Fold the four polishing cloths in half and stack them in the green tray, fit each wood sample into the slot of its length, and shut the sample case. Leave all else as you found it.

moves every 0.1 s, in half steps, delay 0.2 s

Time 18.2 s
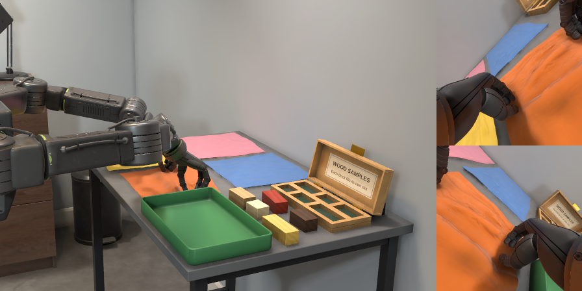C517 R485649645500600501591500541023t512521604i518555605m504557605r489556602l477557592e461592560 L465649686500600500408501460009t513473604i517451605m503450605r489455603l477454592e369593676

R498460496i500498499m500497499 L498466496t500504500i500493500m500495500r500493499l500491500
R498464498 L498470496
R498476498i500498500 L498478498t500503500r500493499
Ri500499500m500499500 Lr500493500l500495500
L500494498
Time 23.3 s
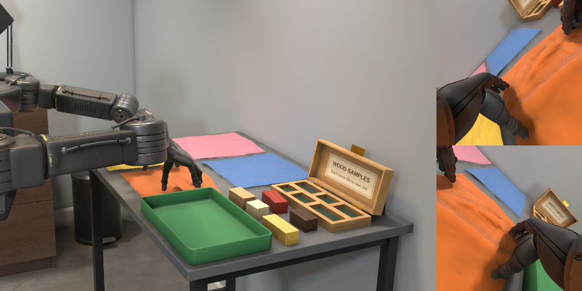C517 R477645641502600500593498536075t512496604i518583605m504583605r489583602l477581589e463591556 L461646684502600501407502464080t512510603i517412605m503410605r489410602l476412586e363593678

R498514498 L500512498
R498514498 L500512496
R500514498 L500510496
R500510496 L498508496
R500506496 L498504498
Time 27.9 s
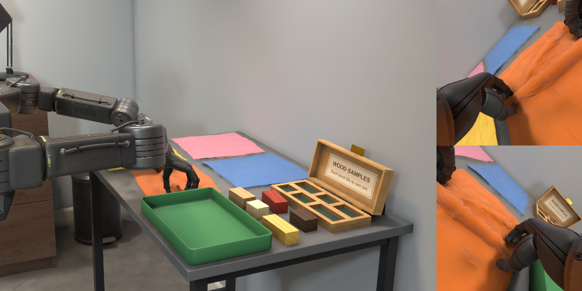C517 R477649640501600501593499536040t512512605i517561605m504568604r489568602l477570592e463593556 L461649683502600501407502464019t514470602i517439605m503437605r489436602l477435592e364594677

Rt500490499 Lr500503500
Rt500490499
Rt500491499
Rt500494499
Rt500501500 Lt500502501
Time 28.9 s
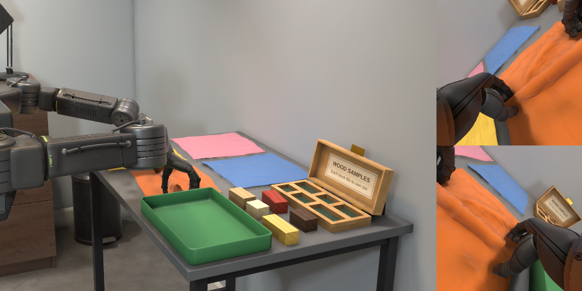C517 R477649640501600501593499536059t513502604i517573605m503574605r489573602l477574591e463593556 L461649683502600501407502464021t513473603i518441605m503438605r489443602l477441592e364594677

Rt502536493i500482498m500492499l500496500 Lt500521499i500492500m500493500
R500504498t502530494i500486498m500491499r500495500l500495500 Lt500518498l500496499
Rt501514497i500491499m500491500r500491500l500491500 Lt500515498
Rt499481504i500509501m500499501r500498500l500499500 L498502498t500512498i500501500
Rt498472505i500516502m500505501r500507500l500507500
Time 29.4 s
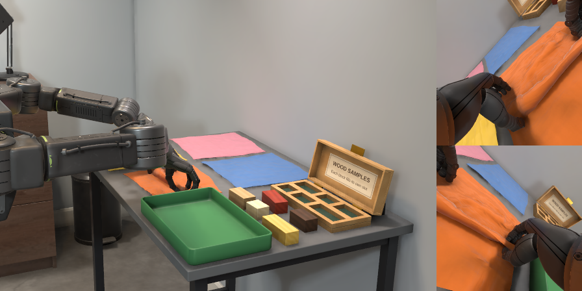C517 R477649641501600501593499536016t514533600i517556604m503566604r489567602l477568592e463593556 L461649683501600501407502464060t513496604i518423606m503424605r489424602l477424591e364594677

R500498498m500507501 L500498498t500492501m500502500r500505500l500504501
Rt499484501i500509500m500508500 Lt500482502i500504500m500504500
R500500498t500486501i500505500l500502500 Lt500477502i500507501m500505500
Rt500489500i500502500m500504500 Lt501481501m500505500r500502500l500502500
Rt500491500m501500500 Lt501483500i500506500m500505500r500503500l500503500
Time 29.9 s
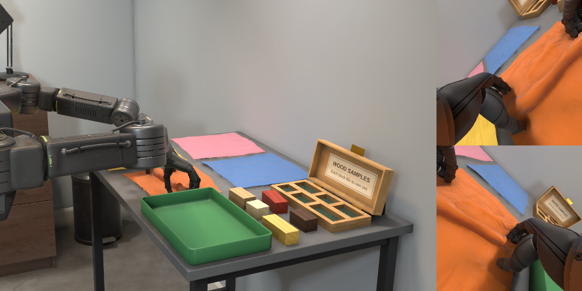C517 R477649641501600501593499536047t513512604i517570605m503572605r489571602l476572592e463593556 L461649683502600501407502464061t513499604i518425606m503425605r489428602l477426592e364594677

Rt500493499i500499500m500498500 L500500498t500506499i500494499m500496500r500495500l501497499
Rt500499500i500498500r500498500l501498500 Lt500506499i500495499m500499500r500499500l500498500
Rt500504500i500496500m500495500r500497500l501497500 L500502498t500505499i500498499m500499500l500499500
R498502498m500495500 Lt500504500i500502500r500501500l500501500
Rt500505500 L498502498
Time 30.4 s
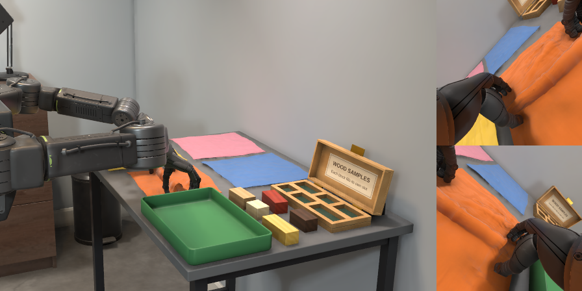C517 R477649641501600501593499536055t512505604i517571605m503573605r489571602l477573592e463593556 L461649683501600501407502464052t513491605i518426606m503427605r489426602l477425591e364594677

Rt500505500i500498500m500499500r500498500l500498500 Lt500504500
R500504498t501520498i500490499m500495499r500495500l500495500
Rt502533493i500484497m500492498 L498504498t500505500
Rt503533493i500484497m500491499r500495500l500496500
Rt502521495i500490498m500492499r500493500l500493500
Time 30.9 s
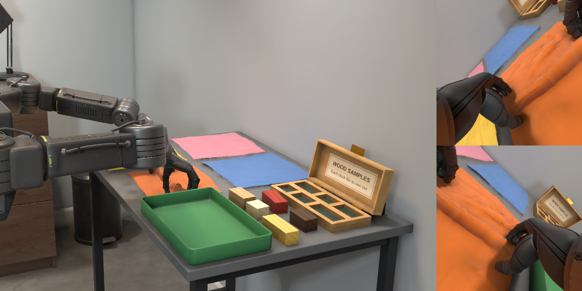C517 R477649641501600501593499536048t512507604i517566605m503569605r489567602l477568592e463593557 L461649683501600501407502464051t513492604i518428606m503428605r489427602l477426591e364594677

Rt499484504i500509502m500500502r500499500l499500500 L498504498t500506500
Rt498473506i500517503m500506502r500506500l500506500
R498498498t498475504i500516502m500508502 L498498498
R500500498t499484501i500512500m500508501 Lt500506500
Rt500487501i500507500m500506501 Lt500507500
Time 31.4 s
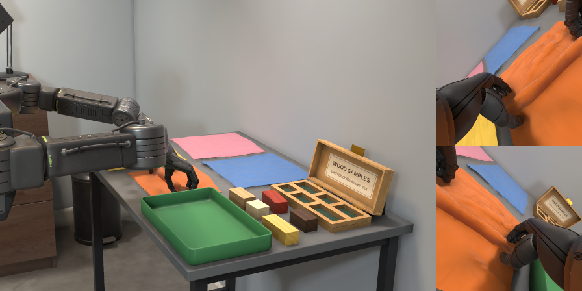C517 R477649641501600501593498536029t513522604i517562605m504564605r489564602l477567592e463593557 L461649683501600501407502464051t512492604i518428606m503428605r489427602l477426591e364594677

Rt500489501i500505500m500505501
Ri500501500
Rt500492500i500497500 Lt501500500r500502500l500502500
Rt500496500i500499500m499501500r500499500 Lt501489500i500504500m500503500r500506500l500505500
Rt500502500i500495500m500497500r500498500l500498500 L500500498t501476498i500510499m500506499
Rt501511499i500495500m500497499r500496500l500496500 L500502498t502464493i500517498m500509499
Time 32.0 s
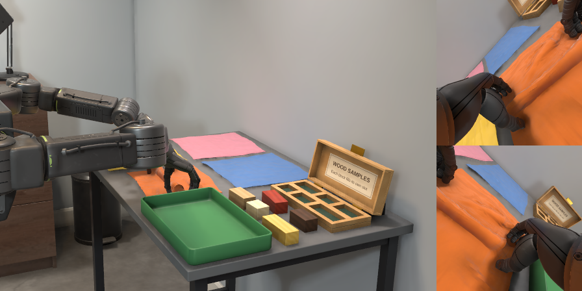C517 R477649641501600501593499536047t512510605i517570605m504569606r489568602l477569592e463593557 L461649683501600501407502464056t512497604i518428606m503428605r489428602l477427591e364594677

Rt502525495i500488499m500493498 L500504498t503464489i500519496m500512498r500506500l500505500
R500504498t503537489i500483497m500489497r500497500l500497500 L500504498t499511501i500495501m500499501r500499500l500499500
R500498498i500485497m500489498r500496500l500496500 L500498498
Rt502519493i500486497m500489499r500492500l500492500 Lt498526506m500492502
Ri500491498m500491499r500491500l500491500 Lt499513501i500489500m500493501
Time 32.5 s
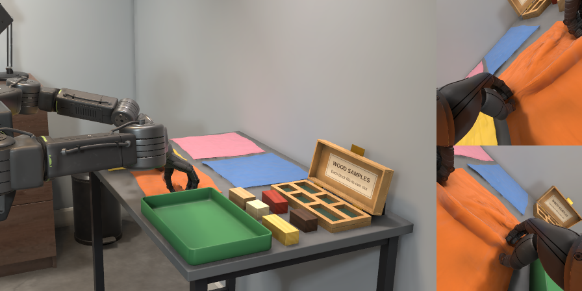C517 R477649641501600501593499536019t514529601i517559604m503563604r489564602l477565592e463593557 L461649683502600501407502464008t515463598i518446603m503439604r489435602l477433591e364594677

Rt501507498i499489497m500493499r500492500l500492500 Lt500509501i500493500
Rt501508497i499488496m500494499r500493500l500494500 Lt500508501i500498500
Rt501507497i499488496l500495500 Lt500508500i500501500m500498500
Rt500501501i500492498m500497500r500496500l500496500 Lt500507500m500500501
Rt500498502i500493499r500497500l500497500 Lt500507500m500502500
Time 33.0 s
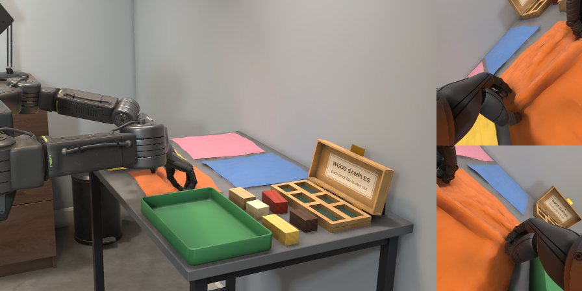C517 R477649641501600501593499536000t514543598i517553604m503551603r489553603l477555592e463592557 L461649683502600501407502464044t512487604i518430605m503431605r489432602l477430591e364594677

Rt499495503i500495499m500499500l500498500
Rt499494503i500496499m500499500r500498500l500498500 Lm500502499
Rt499493503i500498500m500500501r500498500 Lm500502499
Rt500494503i500500501 Lt500503500
Rt500495502l500499500 Lt500502500
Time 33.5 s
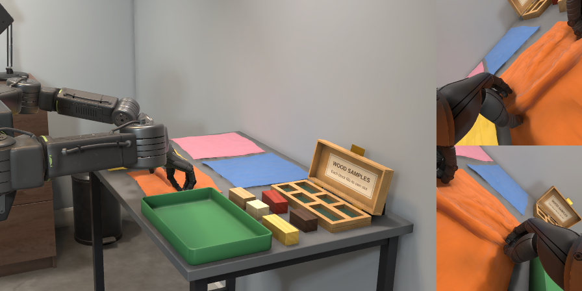C517 R477649641501600501593499536000t513538601i517550604m503550604r489548603l477550592e463592557 L461649683502600501407502464046t512491604i517432605m503431605r489432602l477430591e364594677

Rr500499500l500498500
Rt499489501i500506500m500507500r500507499l500506500
Rt499484501i500512500m500512501r500513500l499514500 Lt500501500
Rt500483501i500515500m500514501r500517500l500518500
Lm500500501
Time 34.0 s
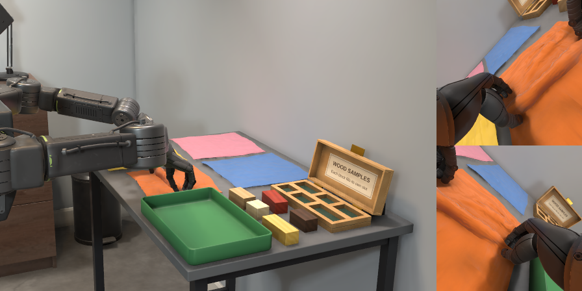C517 R477649641501600501593499536008t513530604i517551605m503551605r489548602l477549592e463592557 L461649683502600501407502464045t512491604i517432605m503433605r489432602l477430591e364594677

Rt500493500i500505500m500505500r500508500l501507499
Rt500496500 Lt501500500
Lt501500501
Rt500499500l500501500
Rt500502500m500499500r500499500l500498500 Lm500501500l500502500
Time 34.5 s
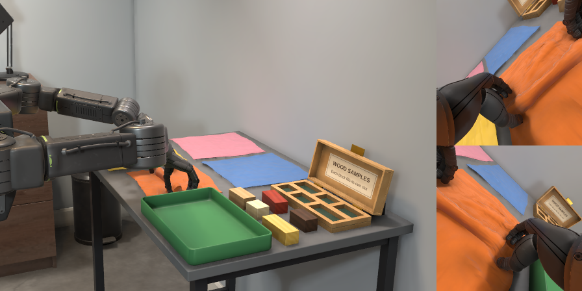C517 R477649641501600501593499536039t513514604i517565605m503565605r489565602l477567592e463592557 L461649683501600501407502464045t513490604i517432605m503433605r489432602l477430591e364594677

Rt500506500i500495500m500495500r500495500l500494500 Lt500496500i500505500m500505500r500505500l500506500
Rt500505500 Ll500506500
Rt500505500i500495500m500495500r500494500l500494500 Lt500497499i500505500m500506500r500505500l500506500
Rt500504500i500495500m500495500r500494500l500494500 Lt500496500i500505500m500506500r500505500l500506500
R500500498t500504500i500495500m500495500r500494500l500495500 Lt500495500i500505500m500506500r500505500l500506500
Rt500504500i500495500m500495500r500494500l500495500 Li500505500m500506500r500505500l500505500
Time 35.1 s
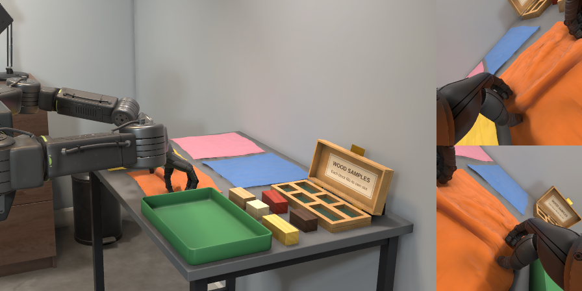C517 R477649641501600501593499536030t513518604i517560605m503560605r489561602l477561591e463592557 L461649683501600501407502464039t513489605i517436605m503437606r489437602l477436591e364594677

Rt500505500i500495500m500494500r500494500l500495500 Lt500494500i500505500m500506500r500505500l500505500
Rt500505500i500495500m500494500r500494500l500495500 Lt500494500i500505500m500506500r500505500l500505500
Rt500505500i500495500m500494500r500494500l500495500 Lt500492499i500505500m500506499r500505500l500505500
Rt500506500i500495500m500494500r500494500l500495500 Li500505500m500506499r500505500l500505500
Rt500507500i500495500m500494500r500494500l500495500 Lt500491499i500505500m500506499r500505500l500505500
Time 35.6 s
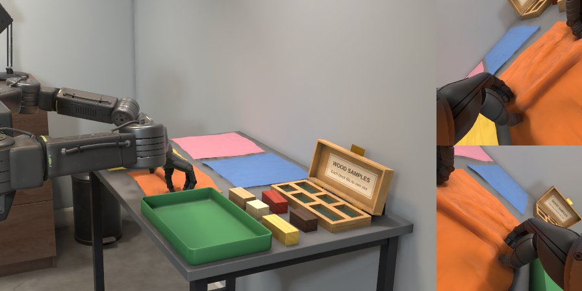C517 R477649641501600501593499536018t513522605i517553605m503552606r489552603l476553591e463593557 L461649683501600501407502464031t512489605i517444605m503446606r489444602l476445591e364594677

Rt500508500i500495500m500494500r500494499l501495500 Li500505500m500505500r500505500l500505500
Rt500509499i500494500m500494499r500494499l501495500 Lt500493500i500505500m500505500r500505500l501505500
Rt500505499i500494500m500494500r500494500l500495500 Lt500493500i500506500m500505500r500505500l501505500
Ri500494499m500494500l500495500 Lt500494500i500506500m500505500r500505500l500505500
Ri500494498l500496500 Lt500493500i500507500m500505500r500505500l500505500
